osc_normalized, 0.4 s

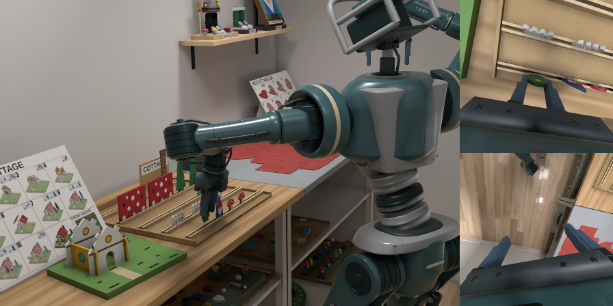R 362 -328 1257, 0 0 -100, 58 82 0, 110. L 407 333 873, 19 10 -98, 49 -87 0, 33. Base. Camera -1127 1137 1510, 84 -48 -26, -51 -86 -3

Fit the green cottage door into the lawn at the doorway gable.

[0.000, 0.000, 0.000, 0.000, 0.000, 0.000, -1.00, -0.372, 0.406, 0.110, 0.027, -0.053, -0.059, 0.99, 0.000, 0.000, 0.000]
